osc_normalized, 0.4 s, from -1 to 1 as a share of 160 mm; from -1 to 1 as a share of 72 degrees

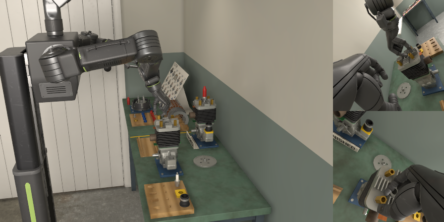R 453 34 247, -28 7 -96, 93 -22 -29, 10, tips 12 23 105, 14 54 105, 6 37 54, -8 36 48, -18 35 43. L 447 228 314, 12 -29 -95, -35 88 -31, 18, tips 14 -18 90, 14 -60 91, 5 -36 62, -8 -34 55, -18 -32 50. Base. Camera 230 -1392 776, 17 93 -34, 98 -18 -2

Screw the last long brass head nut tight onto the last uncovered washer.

[-0.003, 0.006, 0.000, 0.003, 0.001, 0.645, 0.73, 0.000, 0.000, 0.000, 0.000, 0.000, 0.000, 0.000, -0.002, 0.038, 0.001, -0.006, 0.021, -0.001, -0.008, 0.016, 0.000, 0.000, 0.000, 0.000, 0.000, 0.000, 0.54, 0.000, 0.000, 0.000, 0.000, 0.000, 0.000, 0.000, 0.000, 0.000, 0.000, 0.000, 0.000, 0.000, 0.000, 0.000, 0.000, 0.000, 0.000]
